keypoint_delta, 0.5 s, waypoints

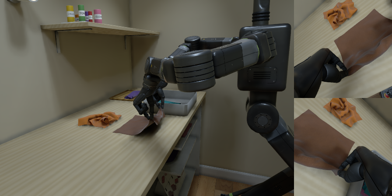R 64 317 1100, 26 95 -18, -89 31 34, 0, tips 15 37 125, 17 50 125, 6 45 63, -10 43 56, -22 42 51. L 6 296 874, 31 95 -5, 87 -31 -38, 0, tips 16 -41 125, 16 -54 125, 7 -45 63, -10 -43 56, -22 -42 51. Base. Camera 1191, 0 24 97, 100 2 0

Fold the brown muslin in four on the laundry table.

R500504500508495496508497496t504530486i506471485m500500500r500500500l500500501 L500505499508497498508499498t502471486i505526486m500500501r499500500l501501500 B500501500
